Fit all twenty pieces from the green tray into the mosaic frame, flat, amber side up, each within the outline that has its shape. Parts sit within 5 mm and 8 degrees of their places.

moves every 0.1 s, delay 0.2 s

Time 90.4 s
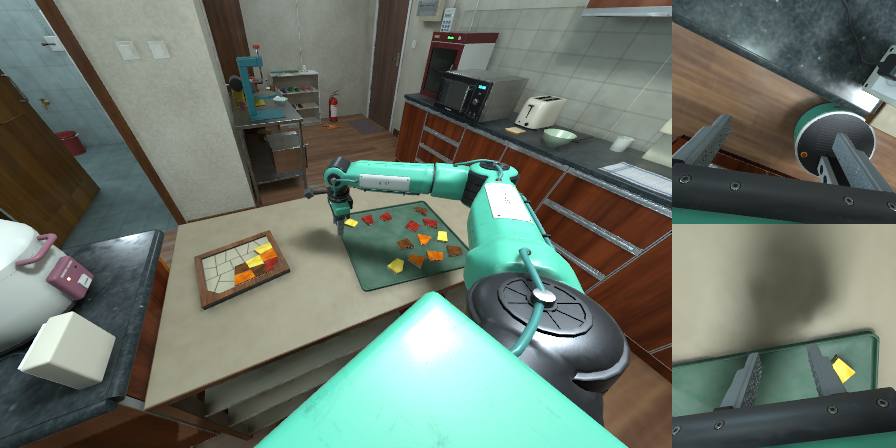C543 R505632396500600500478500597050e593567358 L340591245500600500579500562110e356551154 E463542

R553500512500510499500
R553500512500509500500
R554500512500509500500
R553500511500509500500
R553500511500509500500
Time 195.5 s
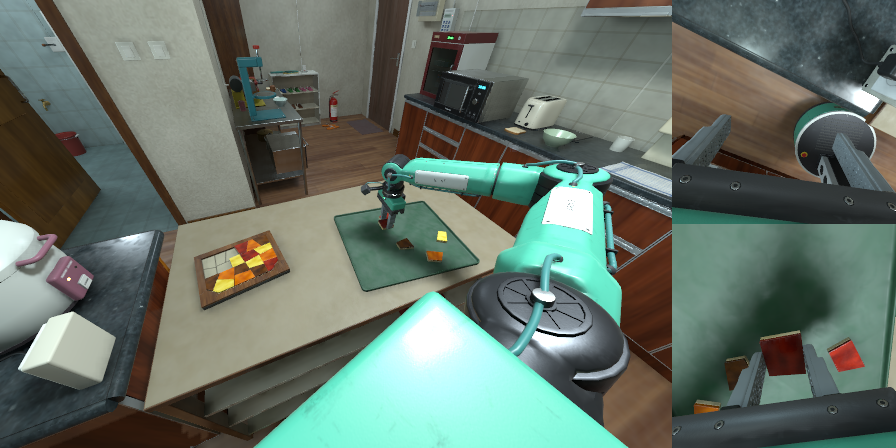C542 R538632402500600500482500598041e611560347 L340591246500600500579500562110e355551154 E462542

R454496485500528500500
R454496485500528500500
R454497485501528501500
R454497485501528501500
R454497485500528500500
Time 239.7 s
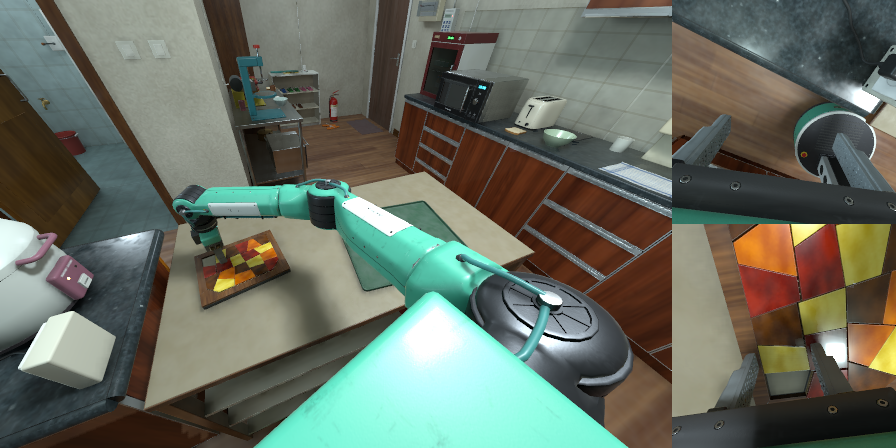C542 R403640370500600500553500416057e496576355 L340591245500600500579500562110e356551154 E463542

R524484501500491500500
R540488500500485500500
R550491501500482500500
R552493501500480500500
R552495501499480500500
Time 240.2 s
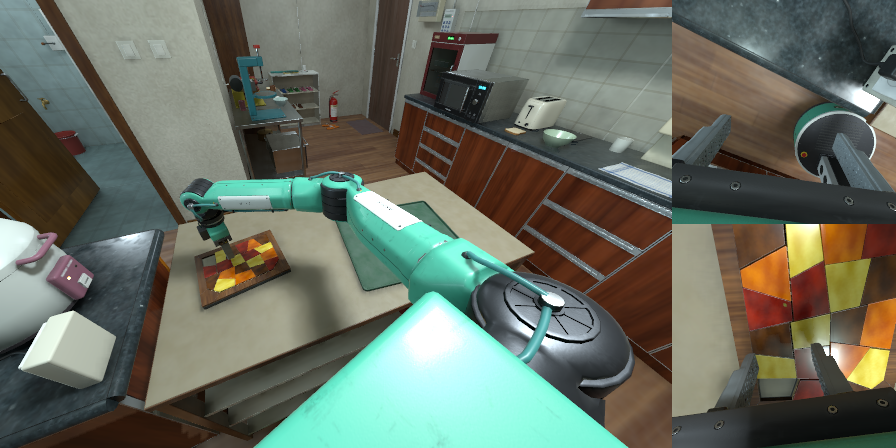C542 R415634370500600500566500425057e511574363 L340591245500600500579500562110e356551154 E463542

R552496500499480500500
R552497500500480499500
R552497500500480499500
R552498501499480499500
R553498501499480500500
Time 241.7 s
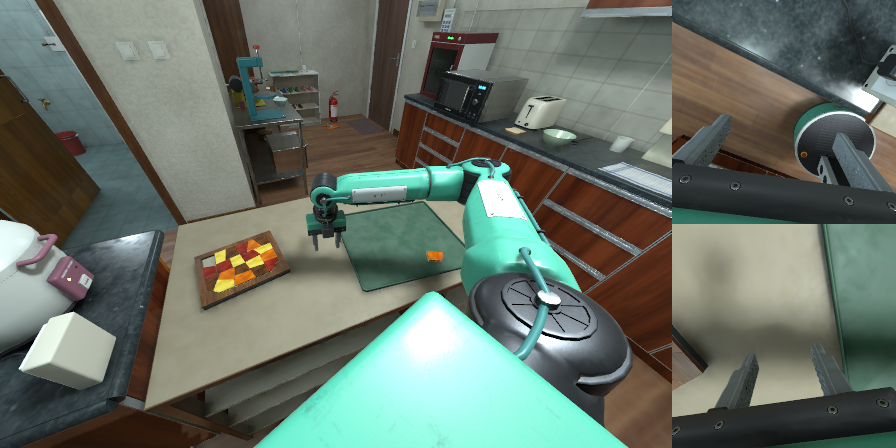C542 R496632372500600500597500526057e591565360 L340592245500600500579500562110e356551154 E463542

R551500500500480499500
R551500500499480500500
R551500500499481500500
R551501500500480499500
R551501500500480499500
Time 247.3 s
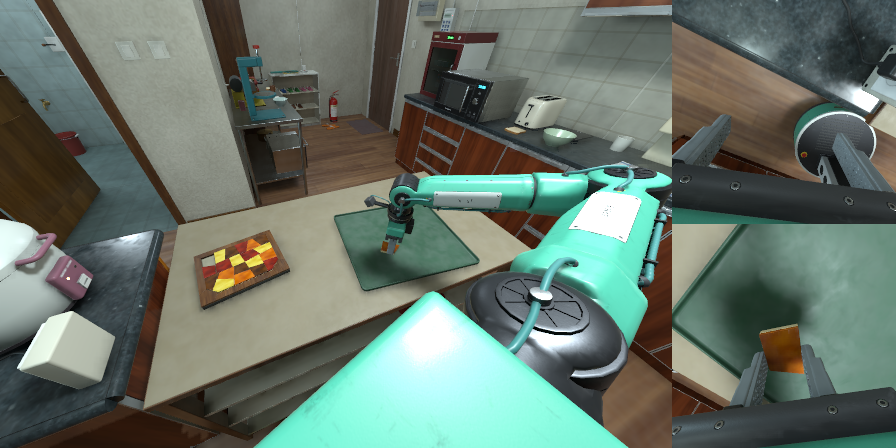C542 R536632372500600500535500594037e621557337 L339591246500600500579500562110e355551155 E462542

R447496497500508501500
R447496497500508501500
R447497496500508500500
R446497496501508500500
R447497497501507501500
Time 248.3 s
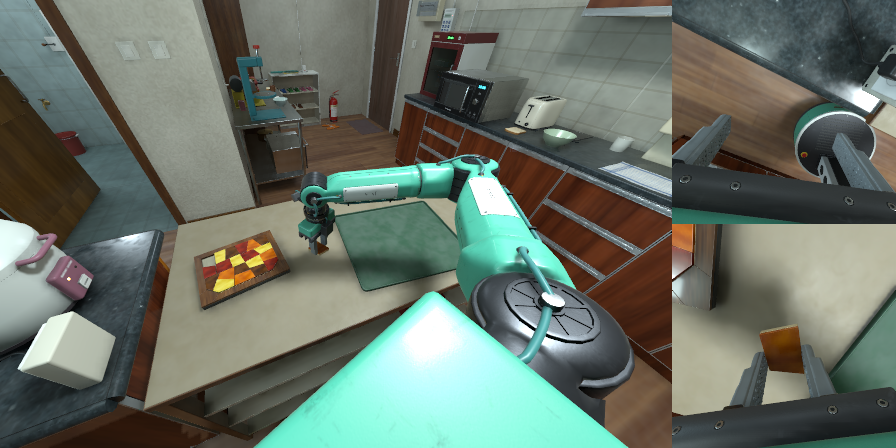C542 R479629368500600500560500580037e572566367 L340591245500600500579500562110e356551154 E462542

R447499497501507501500
R447500497500507501500
R447499497500508501500
R447500497501508501500
R448500497501508501500
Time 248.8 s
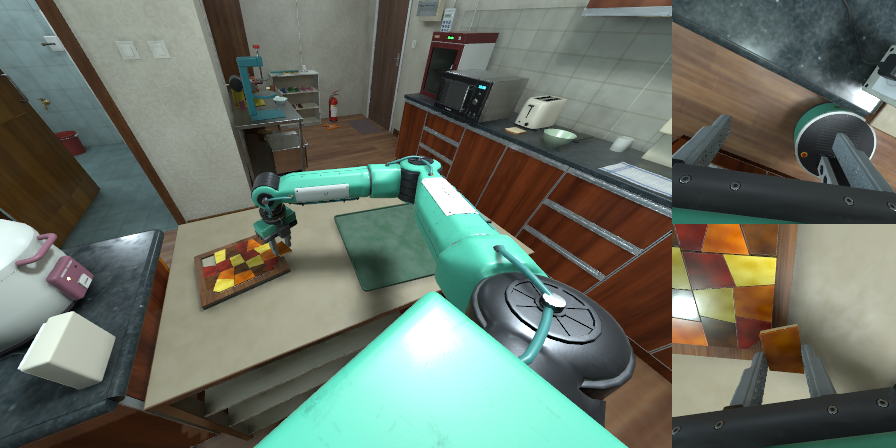C543 R450629367500600499571500571037e543570370 L340591245500600500579500562110e356551154 E462542

R448500497500507500500
R448501497500507500500
R447502497501508501500
R448502498501508501500
R449503498501507501500
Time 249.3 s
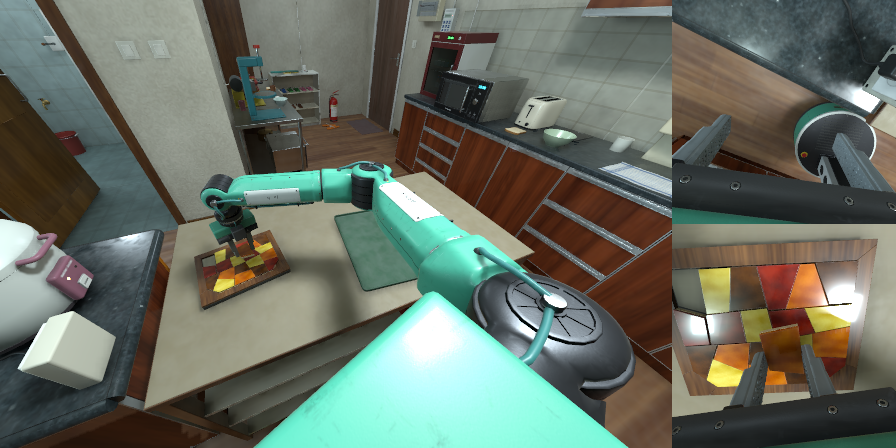C542 R421630365501600499580500560037e514571364 L340591245500600500579500562110e356551154 E463542

R450505498501507501500
R457507498501507501500
R467509499501505501500
R482510500500503501500
R494509501
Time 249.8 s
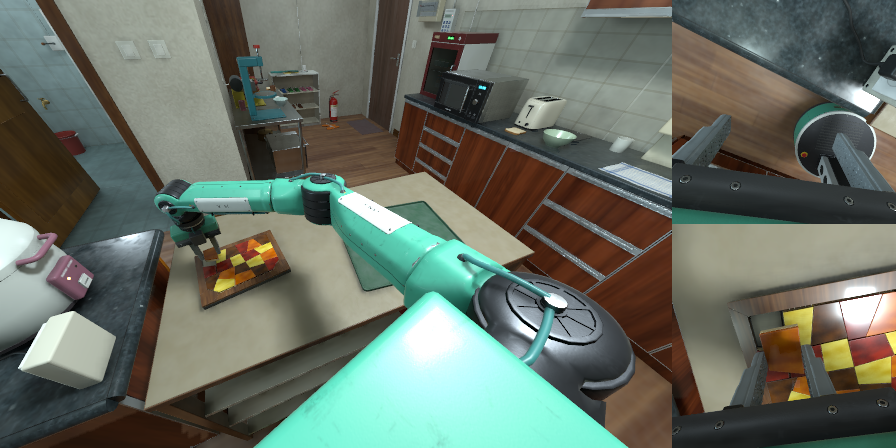C542 R396634363500600500587500549037e489572351 L340591245500600500579500562110e356551154 E463542

R501506502
R502502500
hold
hold
hold
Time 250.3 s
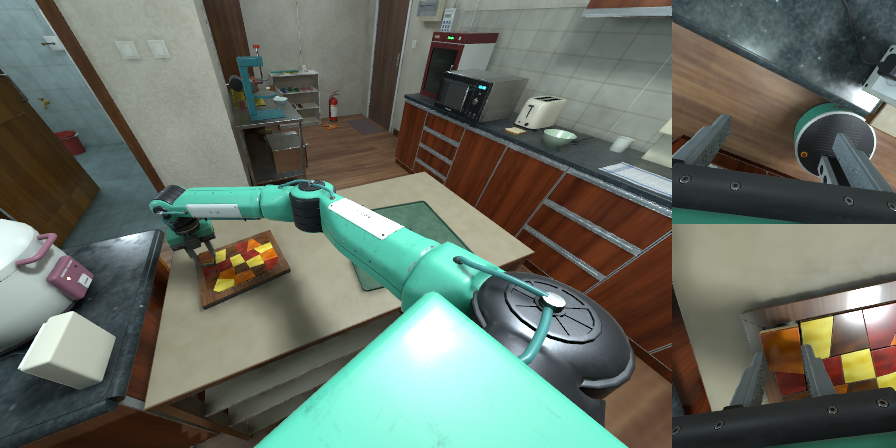C542 R394637363500600500588500548037e487574349 L340591245500600500579500562110e356551154 E462542

hold
R502499500
R503499500
hold
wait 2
R502500500
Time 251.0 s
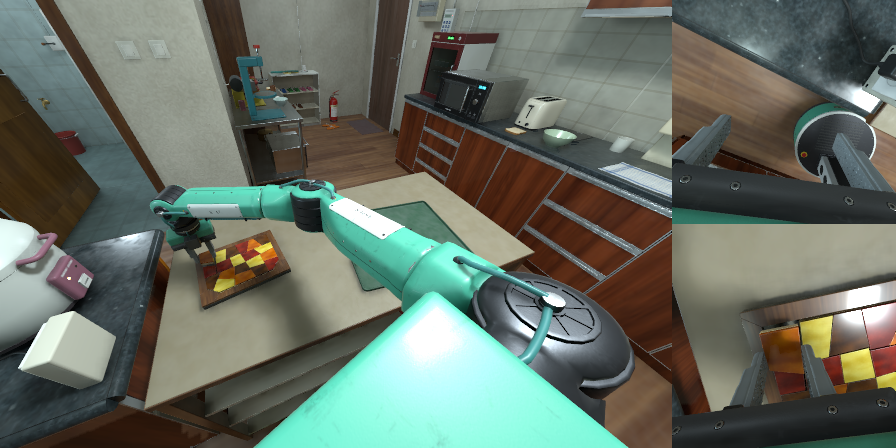C542 R395637363500600500588500548037e487574350 L340591245500600500579500562110e356551154 E463542

R502502500
R502504500
R502504499
R502502499
R502501500
hold
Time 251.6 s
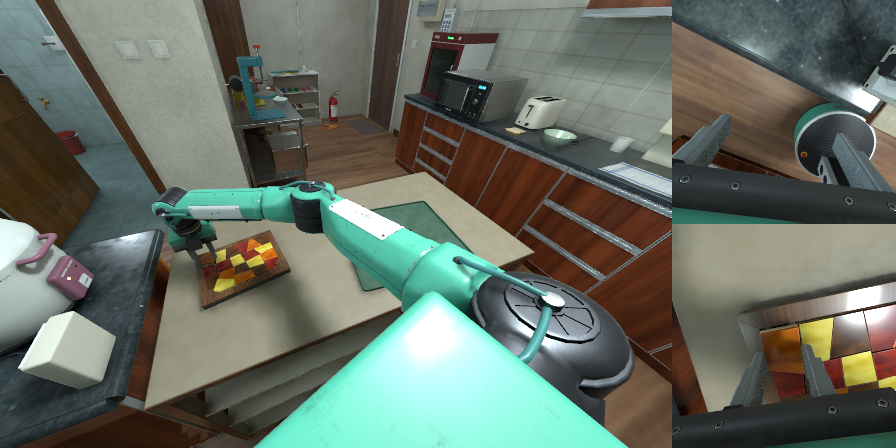C542 R395639363500600500588500548037e488575349 L340591245500600500579500562110e356551154 E463542

hold
R502499499
R502500499
R502502499
R501503500
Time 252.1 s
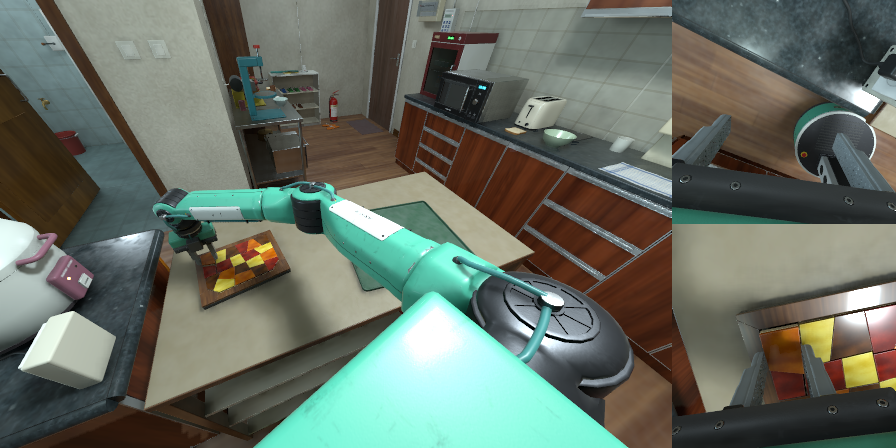C542 R395639363500600500588500548037e488575350 L340591245500600500579500562110e356551154 E463542

R501502500
hold
hold
R502498499500500500510
R502499499500500500507
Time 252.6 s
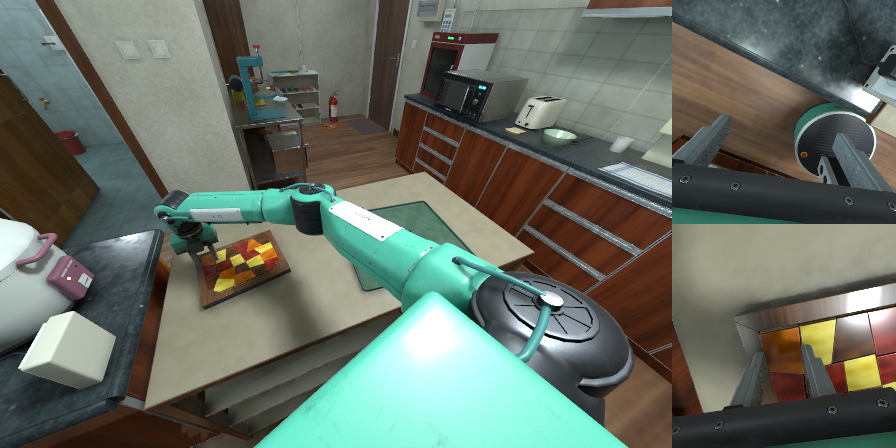C542 R395640363500600500588500548037e488576349 L340591245500600500579500562110e356551154 E463542

R501499500
hold
hold
hold
R502491499500500500540
R505483500500500500540
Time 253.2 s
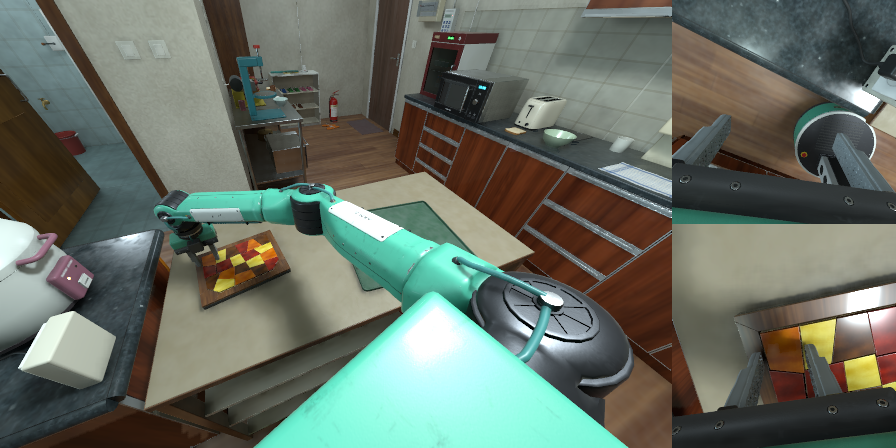C542 R395640363500600500588500548044e487576349 L340591245500600500579500562110e356551154 E463542

R521481503501500500540
R539483506500500500540
R551484509
R555484509
R555484508
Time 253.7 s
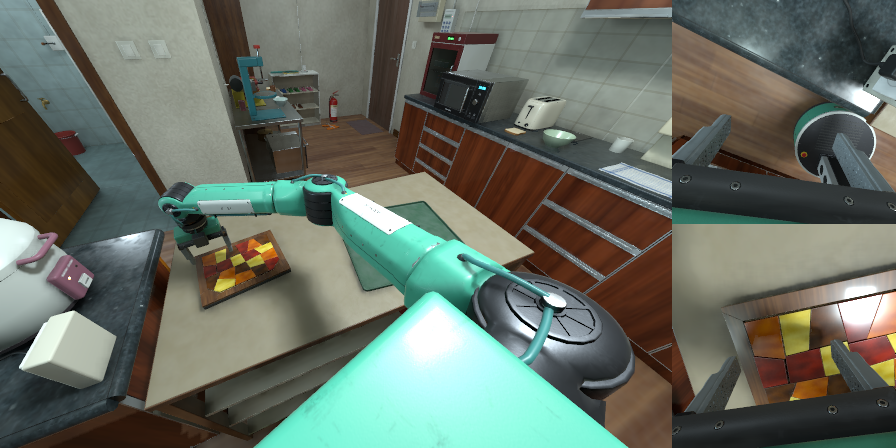C542 R406633365500600500587500548110e502572359 L340591246500600500579500562110e356551154 E463542

R554483507
R554484507
R555484508
R556484509
R556485509e551488506
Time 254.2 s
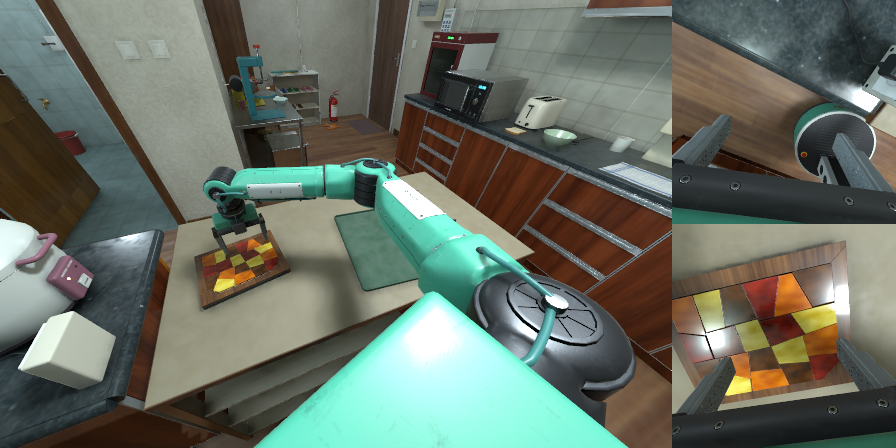C542 R434625370500600500587500549110e531569369 L340591245500600500579500562110e356551154 E463542

R555485508e549488503
R553484508e550493499
R549485507e544494497
R543488506
R531492504
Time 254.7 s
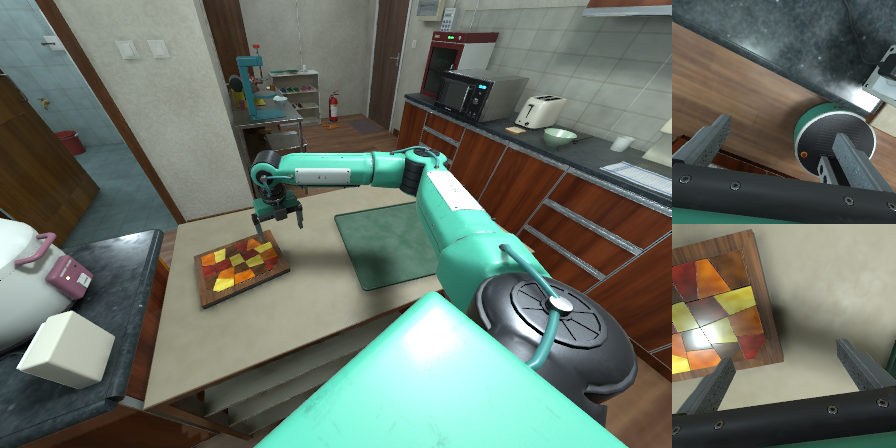C543 R462617374500600500587500549110e558564370 L340592245500600500579500562110e356551154 E463542

R519494503
R508497501
R503499500
hold
hold
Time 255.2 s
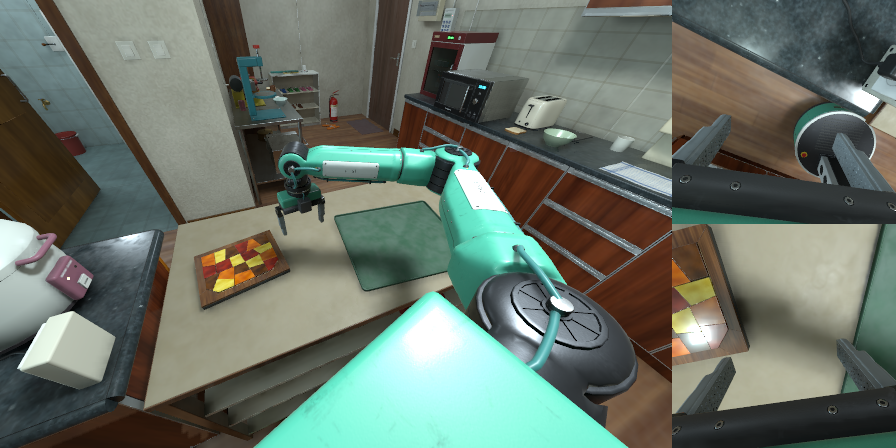C542 R473613376500600500587500549110e566562369 L340591245500600500579500562110e356551154 E462542

hold
hold
hold
hold
hold
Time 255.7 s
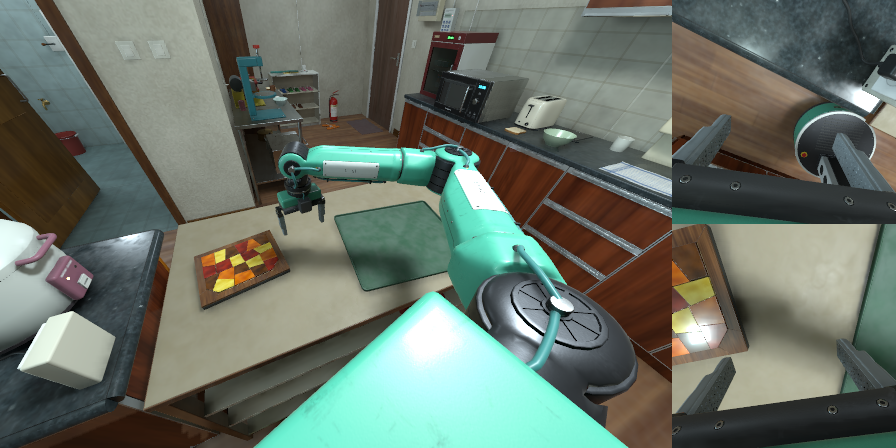C542 R473614376500600499587500549110e566562369 L340591245500600500579500562110e356551154 E463542

hold
hold
hold
hold
hold
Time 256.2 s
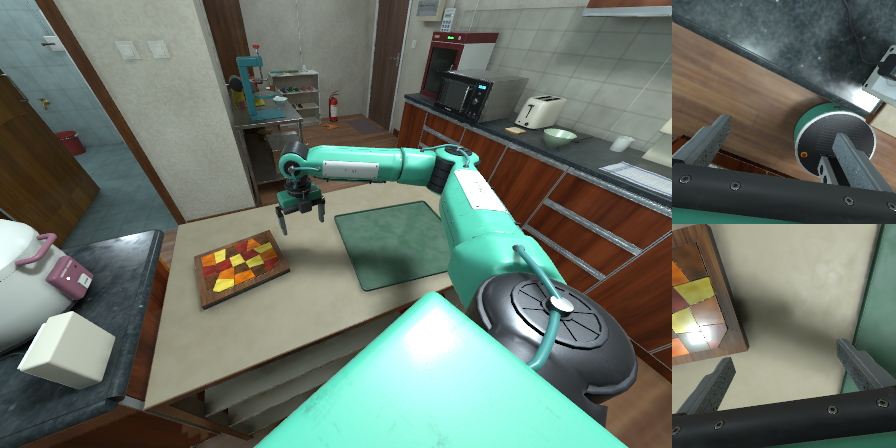C542 R473614376500600499587500549110e566562369 L340591245500600500579500562110e356551154 E463542

done
